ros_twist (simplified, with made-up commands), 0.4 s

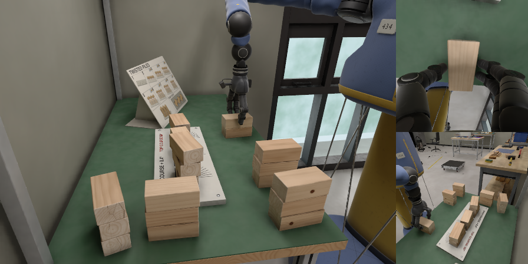R 487 -349 91, -1 -1 -100, -12 -99 1, 66, tips 0 -45 177, 15 44 178, -15 44 178. Base. Camera 961 539 486, -29 -86 -43, -95 32 0

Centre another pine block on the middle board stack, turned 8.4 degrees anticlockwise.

twist: {linear: {x: -0.001, y: 0.000, z: -0.015}, angular: {x: 0.00, y: 0.00, z: 0.00}}
gripper: {position: 0.042}
thumb: {thumb_x: 0.000, thumb_y: 0.021, thumb_z: -0.003}
index: {index_x: 0.000, index_y: -0.017, index_z: -0.003}
middle: {middle_x: 0.000, middle_y: -0.017, middle_z: -0.002}
cmd_vel: {linear: {x: 0.000, y: 0.000}, angular: {z: 0.000}}
